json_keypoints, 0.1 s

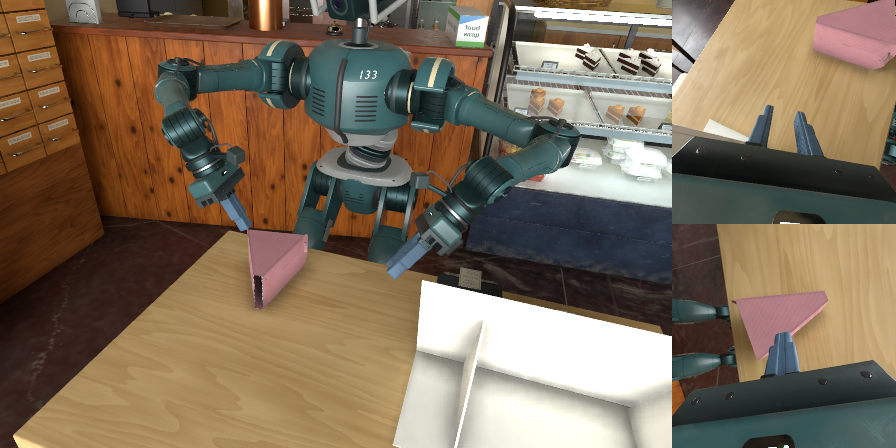R 553 -36 139, -10 46 -88, 99 11 -5, 0. L 573 277 144, 40 -55 -73, -92 -28 -29, 30. Base. Camera 1206 406 602, -80 -31 -51, -38 93 4
{"right": {"points": [564.7, -91.4, 244.9, 543.0, -37.3, 139.5, 562.8, -35.0, 138.5]}, "left": {"points": [525.0, 343.1, 231.2, 549.8, 269.6, 136.2, 596.0, 283.5, 150.9]}, "base": [0.0, 0.0, 0.000]}

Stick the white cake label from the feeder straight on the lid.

{"right": {"points": [586.1, -106.1, 236.2, 551.1, -51.9, 134.5, 569.4, -43.9, 134.4]}, "left": {"points": [466.0, 371.8, 225.7, 514.5, 317.3, 127.1, 555.5, 335.6, 150.0]}, "base": [0.0, 0.2, 0.000]}
